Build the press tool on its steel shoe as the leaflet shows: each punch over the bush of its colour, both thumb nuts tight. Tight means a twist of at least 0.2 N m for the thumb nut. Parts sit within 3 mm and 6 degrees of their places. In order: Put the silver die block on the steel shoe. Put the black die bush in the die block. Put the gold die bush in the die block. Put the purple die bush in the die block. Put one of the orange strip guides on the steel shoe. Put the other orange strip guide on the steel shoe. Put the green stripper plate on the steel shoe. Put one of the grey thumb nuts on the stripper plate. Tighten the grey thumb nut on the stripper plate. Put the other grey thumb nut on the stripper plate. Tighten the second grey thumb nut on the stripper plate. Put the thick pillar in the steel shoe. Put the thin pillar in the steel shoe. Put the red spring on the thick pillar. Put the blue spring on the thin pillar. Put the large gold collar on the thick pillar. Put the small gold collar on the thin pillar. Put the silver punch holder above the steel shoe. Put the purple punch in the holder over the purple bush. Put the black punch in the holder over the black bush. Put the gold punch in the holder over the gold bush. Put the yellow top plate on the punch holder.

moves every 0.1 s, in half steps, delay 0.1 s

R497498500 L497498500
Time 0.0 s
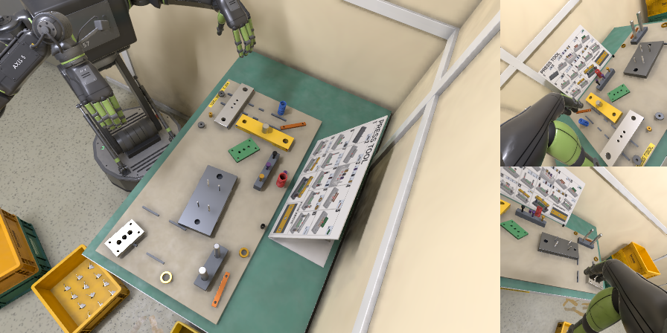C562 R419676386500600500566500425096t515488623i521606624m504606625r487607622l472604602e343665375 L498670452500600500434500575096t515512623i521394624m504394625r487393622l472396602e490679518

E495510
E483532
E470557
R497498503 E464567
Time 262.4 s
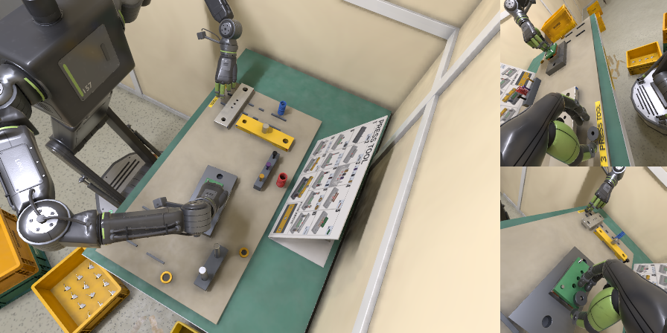C562 R487722335500600500516500599037t515521624i524573625m506573625r490540566l479539560e413659298 L490732458500600500511500599036t515479625i524428626m506428625r490460566l479461560e455648533

R497500499498410501500e577502567
R497498499497410499500e578498573
R496498497497420499500
R496496497498438501500
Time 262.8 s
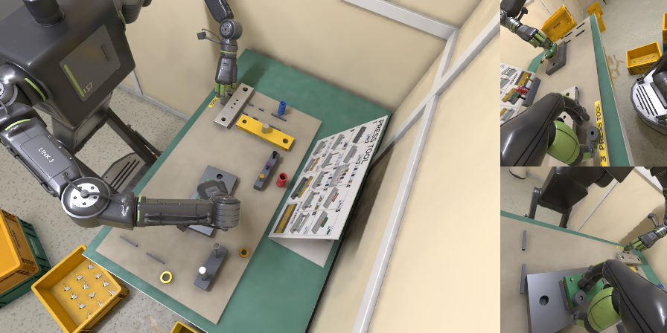C562 R487722336500600501451500587037t515521624i524573625m506573625r490540566l479539560e429659311 L490732458500600500511500599036t515479625i524428626m506428625r490460566l479461560e455649533

R496498497498458501500
R496498497497480499500
hold
hold
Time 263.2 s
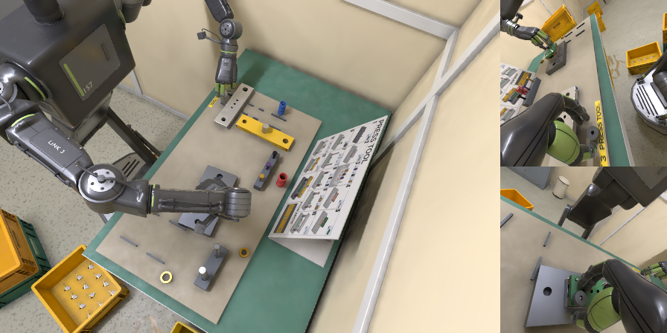C562 R487722335500600500430500571037t515521624i524573625m506573625r490540566l479539560e435659319 L490733458500600500511500599036t515479625i524428626m506428625r490460566l479461560e455648533

hold
Rt500504500i500495500m500496500
hold
Rt499504500i500495500m500496500
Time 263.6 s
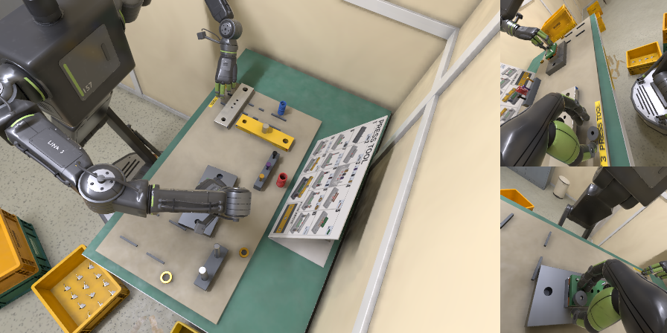C562 R487722335500600500430500572033t516523624i524570625m506571625r490540566l479539560e435659319 L490732458500600500511500599036t515479625i524428626m506428625r490460566l479461560e455648533

Rt499503500i500495500m500496500
R497498499t500503500i500495500m500496500
Rt500503500i500495500m500496500
Rt500503500i500494500m500496500
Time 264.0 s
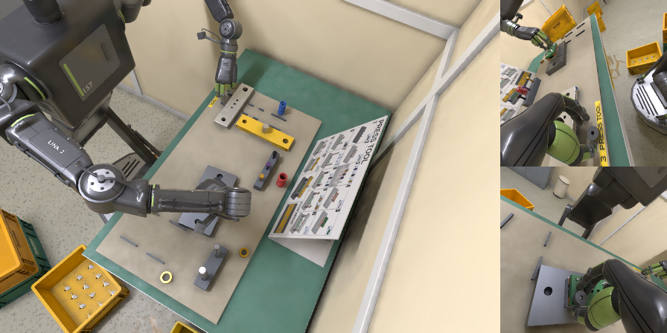C562 R487722335500600500430501572023t515527624i524564626m506566625r490540566l479539560e435659319 L490732458500600500511500599036t515479625i524428626m506428625r490460566l479461560e455648533

Rt500503500i499499499m500496500
Rt500499500i499500499m500496500
Rt500501500i499498499m501500500
Rt500506499i499493499m500498499r500500499l500500499
Rt501512497i499491498m500495498r500500497l501500497
Rt501512497
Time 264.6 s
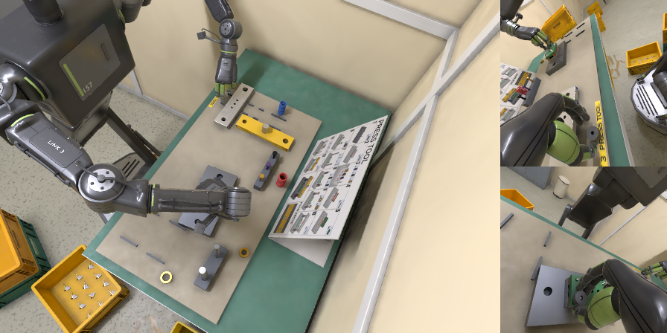C562 R487722335500600500430500572020t515528624i524563626m506563625r490540566l479539560e435659319 L490732458500600500511500599036t515479625i524428626m506428625r490460566l479461560e455648533

Rt501512497i499491498m500494498r500500497l501501497
Rr500500497l501500497
Rt501512497r500500497l500500498
Ri498491497r500500497l500500498
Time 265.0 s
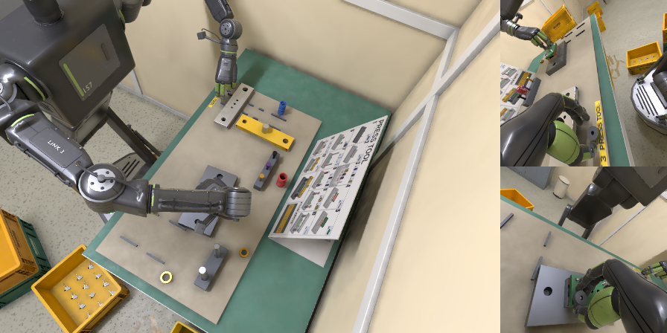C562 R487722335500600500430500572018t515529624i524562626m506562625r490540562l480539556e435659319 L490732458500600500511500599036t515479625i524428626m506428625r490460566l479461560e455648533

R497498499500506500500t501513496r500500497l500500498
R497498499500516500500t501514496r500501497l500501498
R497498499500528500500i498490497l500501498
R497498499500542500500t502515496m500493497
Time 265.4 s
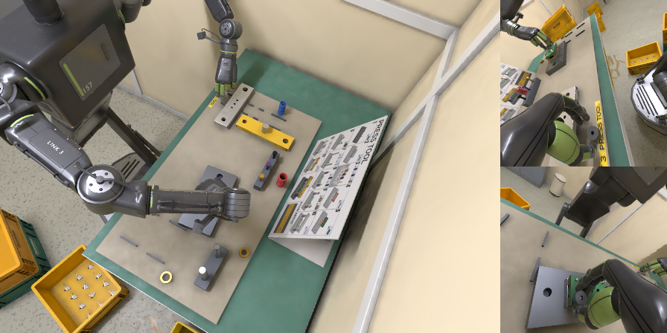C562 R487722335500600499434500575018t515530624i524562626m506562625r491540558l479540553e434659318 L490732458500600500511500599036t515479625i524428626m506428625r490460566l479461560e455648533

R497498499500550500500r499501499l500501499e467498460
R497498499502552499500t503516495i498489496e464496458
R497498499501554497500r500502499l500501499
R497498499499554498500
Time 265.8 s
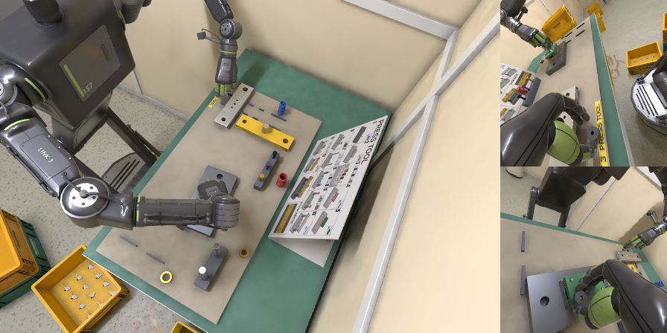C562 R487722335500600500464500593017t514529624i524561626m507562625r490541557l479541551e427659309 L490733458500600500511500599036t515479625i524428626m506428625r490460566l479461560e455649533

R497496499502554499500
R497496499502554499500
R497498499500552500500e458492469
R497498499500552500500e462488472
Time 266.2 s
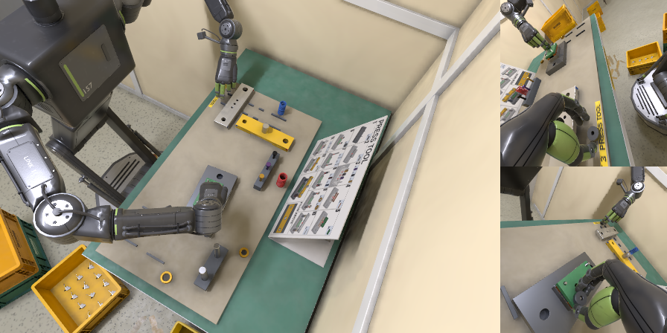C562 R487722335500600500505500600017t514529624i525561626m507562625r490543556l478542551e417660301 L490732458500600500511500599036t515479625i524428626m506428625r490460566l479461560e455649533

R497498499501554497500e460488473
R497498499501554497500
R497498499502552499500t504517495r499501500
R497498499500552500500
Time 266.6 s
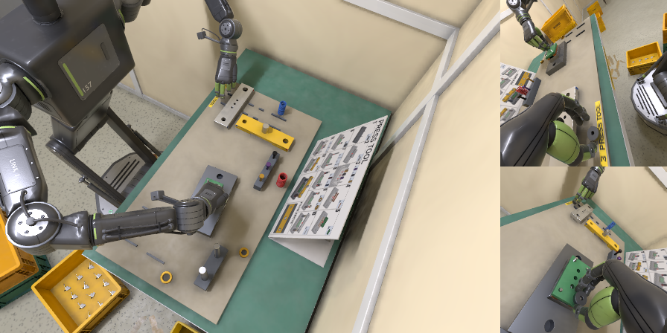C562 R487722335500600500544500590017t514529624i525561625m507562625r490543556l478542551e408657295 L490732458500600500511500599036t515479625i524428626m506428625r490460566l479461560e455648533

R497498499500554500500
R497498499500554500500e484466490
R497498499500548500500e493462495
R497498499502538499500
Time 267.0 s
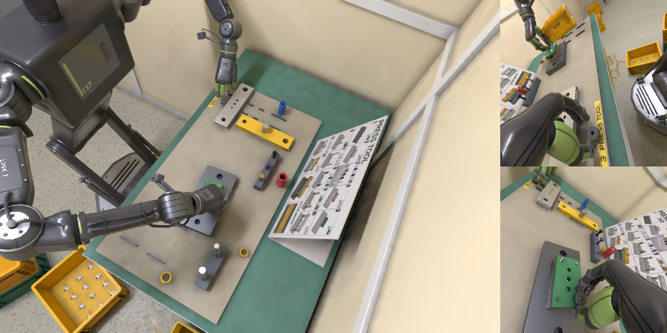C562 R487722335500600499576500565017t515529624i525561625m507562625r490543556l478542551e403651292 L490732458500600500511500599036t515479625i524428626m506428625r490460566l479461560e455648533

R498498501502526499500
hold
Rt505517495m499494498
hold
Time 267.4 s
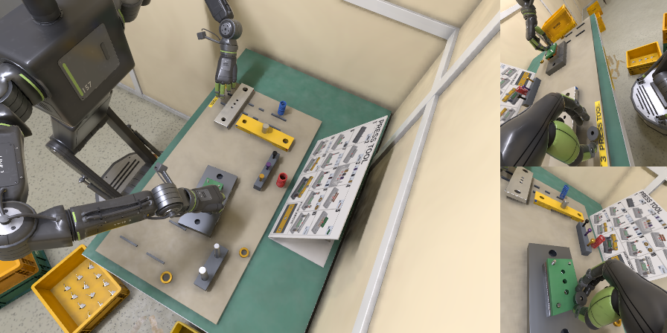C562 R487722335500600500587500549017t514529624i525561625m507562625r490543556l478542551e403648291 L490732458500600500511500599036t515479625i524428626m506428625r490460566l479461560e455648533

hold
R498498501500510500500
R497498499500524500500
R496500500500536500500
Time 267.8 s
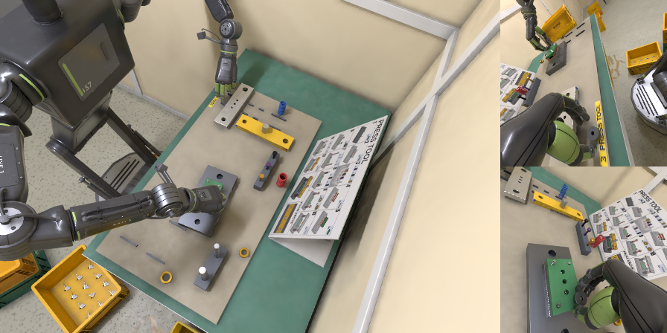C562 R487722335500600500588500547017t515529624i525561625m506561625r490543556l478542551e403647291 L490732458500600500511500599036t515479625i524428626m506428625r490460566l479461560e455648533

R496500500500544500500
R496500500500548500500
R496500500500550500500e509512505
R497498499500550500500
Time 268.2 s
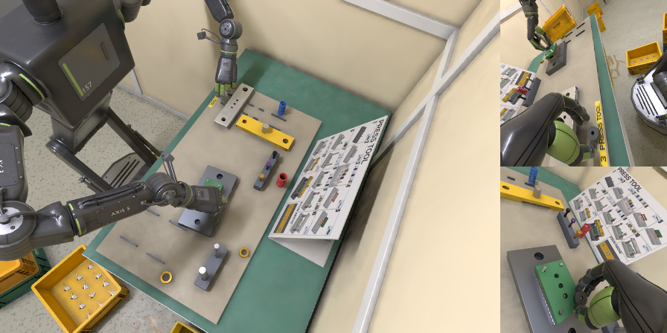C562 R487722335500600500598500518017t514529624i525561625m506562625r490543556l478542551e402648291 L490732458500600500511500599036t515479625i524428626m506428625r490460566l479461560e455648533

R497498499500550500500
R497498499500552500500
R497498499500550500500t507517495i497489497
R497498499500550500500
